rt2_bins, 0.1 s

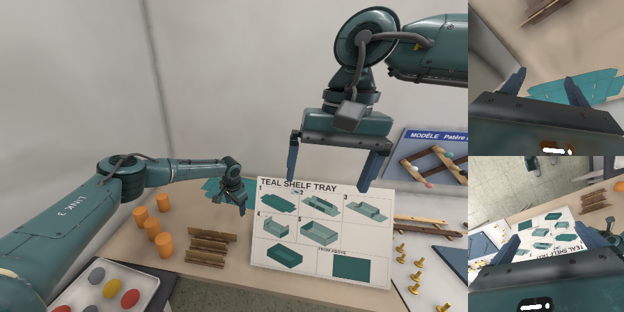R 412 -61 1268, 0 0 -100, 0 100 0, 110. L 620 167 952, 20 -4 -98, 55 83 8, 76. Base. Head 16 27. Camera 117 26 1447, 86 25 -45, 28 -96 0

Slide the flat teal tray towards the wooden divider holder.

0 128 128 128 128 128 128 0 128 128 128 128 128 128 79 137 129 129 128 128
